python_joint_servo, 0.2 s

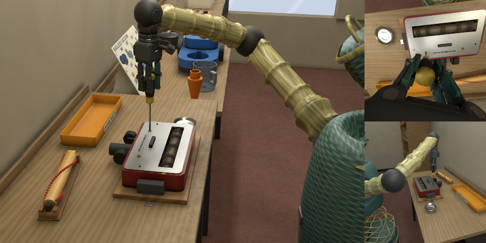R joints 126 52 83 98 116 108 -107, 679 -288 202, 0 0 -100, 40 92 0, 31. Torso joints 404. Camera 432 1051 744, 9 -89 -44, -99 -11 2
arm.servo_j([2.206, 0.899, 1.444, 1.703, 2.020, 1.882, -1.876])
arm.gripper.move(0.031)
torso.move(0.404)

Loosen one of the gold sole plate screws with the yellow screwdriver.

arm.servo_j([2.162, 0.904, 1.496, 1.701, 2.006, 1.898, -2.286])
arm.gripper.move(0.021)
